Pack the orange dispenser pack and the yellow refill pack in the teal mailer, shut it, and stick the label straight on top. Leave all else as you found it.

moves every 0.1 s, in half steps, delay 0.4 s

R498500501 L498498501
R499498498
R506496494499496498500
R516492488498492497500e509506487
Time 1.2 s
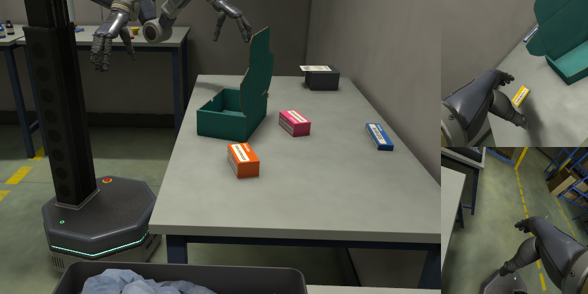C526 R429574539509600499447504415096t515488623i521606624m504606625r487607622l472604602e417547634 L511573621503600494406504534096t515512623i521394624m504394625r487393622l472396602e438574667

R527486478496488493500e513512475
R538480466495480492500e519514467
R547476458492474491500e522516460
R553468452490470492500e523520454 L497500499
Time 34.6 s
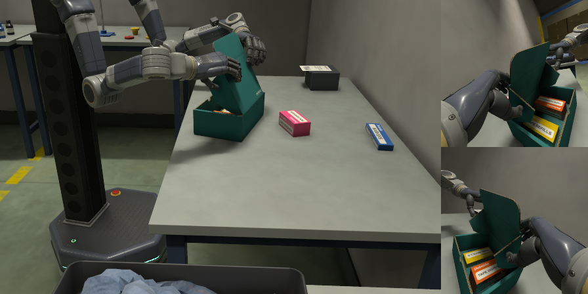C526 R502585527540573556576440524045t514519624i521578625m504578625r487575621l472577609e413595538 L519585571493573432459560569047t514483624i521421625m504421625r488421622l472419609e447593647

R489524505479480501500i500498500 L490524506517518486500t501492499
R494512502473480510500t502498500i500499500m500501500r500502500l500501500 L496510505527518490500t501495500m500501500
R494506502471482514500t503499500 L496506505530518491500t500499500i500501500m500499500r500499500l500499500
R494506502469484515500t503499500i499500500m500502500r500503500l500503500 L496506505532516491500t500502500
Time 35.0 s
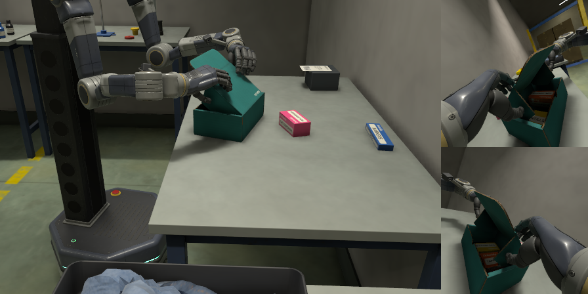C526 R497594529542572555565434537046t513517625i521578625m504577625r487577621l472579609e410597541 L514594573495573431476566571045t514483624i521422625m504422625r488425622l472424609e443595650

R496506500469486515500t500499500i499501500m500502500 L496506505534514490500t500505500i500498500m500498500r500497500l500497500
R496506500468488513500m500501500r500501500 L498506504533512488500t500502500i500501500m500501500r500501500l500501500
R497506502468488513500i500499500 L497506502531512490500t500502500i500501500m500501500r500499500l500499500
R498504504467488512500 L497504499531514490500t500502500i500501500m500499500r500498500l500499500
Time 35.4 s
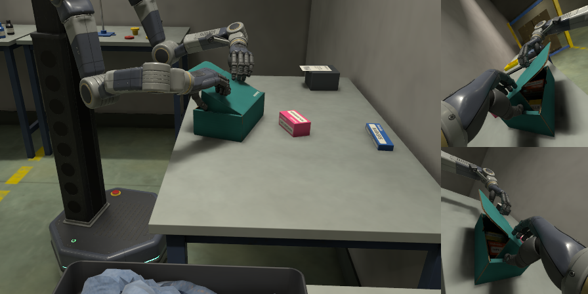C526 R496597529528586543563450559049t516515625i521579625m504578625r487579621l472580609e414594536 L513597575493586450491550586043t514480624i521422626m504422625r488426622l472424609e450592649

R499504506467488512500 L497504499532512487500
R499506506467490512500t500499500i500499500m500502500r500501500l500501500 L494504499534510486500t500503500i500499500m500497500r500497500l500497500
R499506506467492512500 L494506499534508486500t500502500l500498500
R499506506468492513500m500501500 L494506499530508488500m500499500r500499500
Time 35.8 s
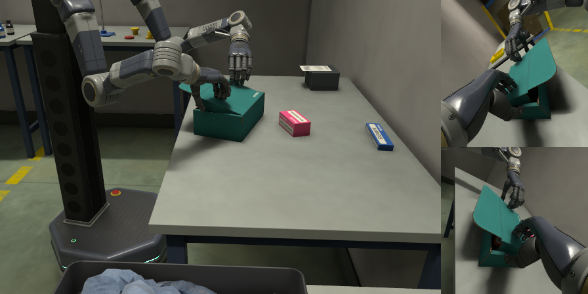C526 R495599528516596523561472574051t515514625i521581625m504579625r487580621l472582609e417592532 L513599576496596473504527596047t514483624i521420626m504422625r488424622l472423609e457588647

R498502504479496508500i500498500 L497502499519504493500
R498498501493500504500t500498500i501499500m500501500r500502500l500501500 L500498500
R506484498502506506500 L504484500
R517466496503514508500t500504500i500496500m500496500r500496500l500496500 L508464497t501495500i500504500m500504500r500504500l500505500
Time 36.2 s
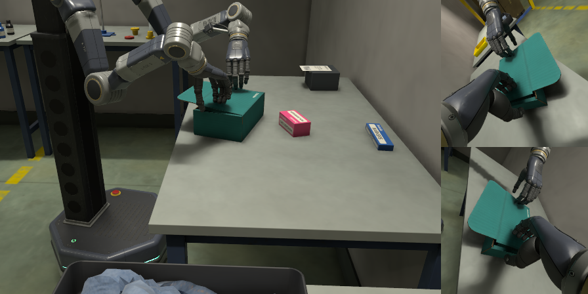C526 R494601528506600499557498582053t515514625i521581625m504581625r487581621l472583609e420590530 L513601576505600498512502599052t514486624i521418626m504419625r488422622l472420609e462584644

R531452497504516507500t500506500i500498500m500498500 L510442494498500501500i500512500m500511500r500505500l500506500
R542450499508514502500t501517497i499492499m500495499 L504428491498502504500t501495500r500505500l500506500
R552466507510504489500t502529492i500485497m500492498 L474426488494504506500t501496500i500506500m500505500r500505500l500504500
R557486516511492476500t502528492i500484497m500491498 L438432488489506509500t500496500i500503500m500503500r500504500
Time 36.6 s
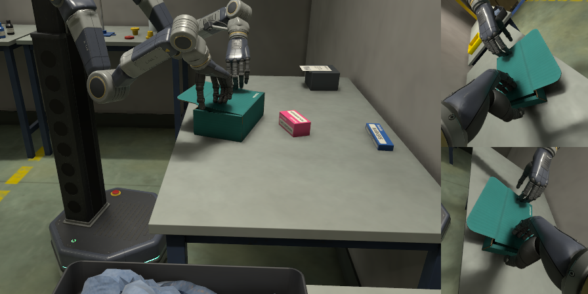C526 R496597527501600497561502580053t515513625i521580625m504581625r487581621l472583609e424587528 L514597576507600500512499599051t514485624i521419626m504420625r488422622l472421609e465581643

R557498518511488469500t499489502i500504501m500501501 L417442489487506513500t500496500m500501500
R557502518512488466500 L408452490486508516500t500499500m501500500
R557508518512486466500 L404464487486508516500t500495499i500503499m500502500
R554512518512486466500 L403478489486508519500t500498500i500500499m500501500
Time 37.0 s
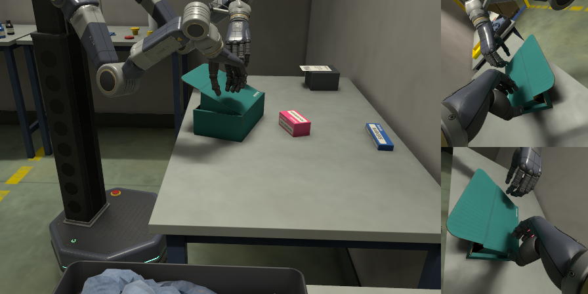C526 R508590528507600504562492578015t517539619i521566623m504572624r487577621l472579609e431582527 L508582573502600496515504599035t515480624i521430626m504429625r488429622l472427609e468577639

R548518517512488466500 L400492488484508520500i500499500
R545524519513488468500 L400504488484508520500m500499500
R543530520513488468500 L404520487484510520500
R539534520511488469500 L410534486485510521500
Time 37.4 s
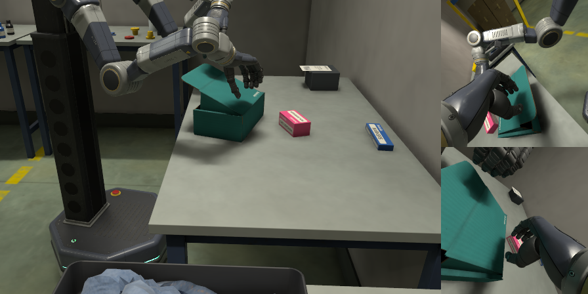C526 R522592532531594515549470582043t515518624i521576625m504577625r487577621l472579609e433583529 L487573569489598485519517597028t515475624i521432625m504431625r488430622l472428609e462582637

R528532518509490473500 L423540487487508520500
R519524514508494479500 L440542491486506516500
R508514509 L458536494489504512500
R500502504501498497500 L473526496494502509500
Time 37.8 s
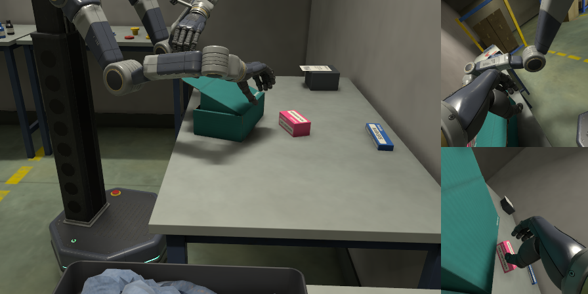C526 R532598537550582528533452582044t515517624i521576625m504577625r487577621l472579609e434583532 L465577565473593475522531592030t515476624i521430625m504430625r488430622l472428609e449591640

R498498501 L487512499
hold
L498500501
hold
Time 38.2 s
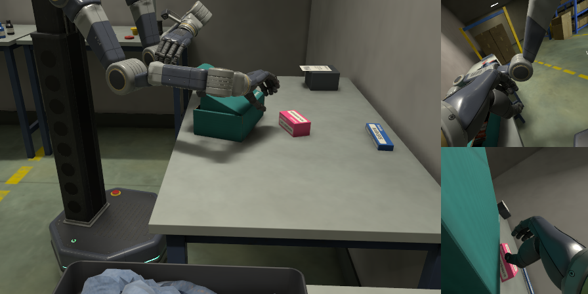C526 R535601539557576533525447581044t515517624i521576625m504577625r487577621l472579609e435582533 L455585563464588469521540589030t515476624i521430626m504430625r488430622l472428609e439596645

hold
hold
R497498502
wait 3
R489506505 L512506497500502500500
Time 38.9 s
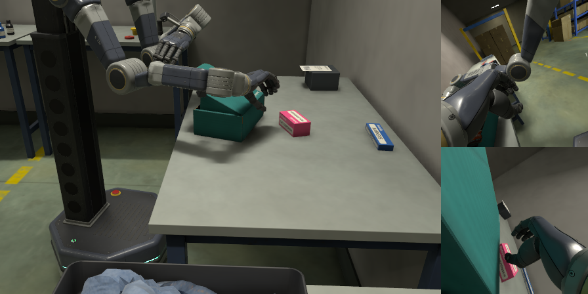C526 R535601539556576533525447581044t515517624i521576625m504577625r487577621l472579609e435582533 L454585563463588469521540589030t515476624i521430626m504430625r488430622l472428609e438596646

R480516506500502500500 L526516493
R480518506 L534520490
R483512506 L534520490
R489506505 L525518494499500498500
L515514498498502497500
L509514499497502495500
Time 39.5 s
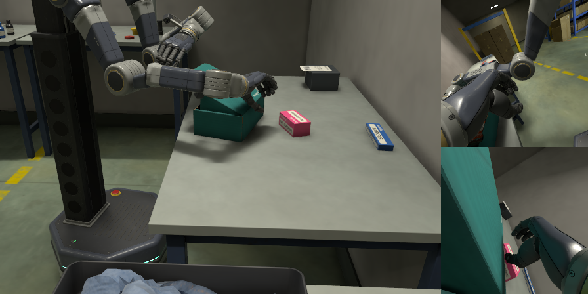C526 R533604539557576532526447581044t515517624i521576625m504577625r487577621l472579609e432585534 L458588562463588470522540589030t515476624i521430626m504430625r488430622l472428609e441595644

L506516498497500495500
L504518500497498492500
Rt502499500 L508520497496498490500
L512522497496500490500
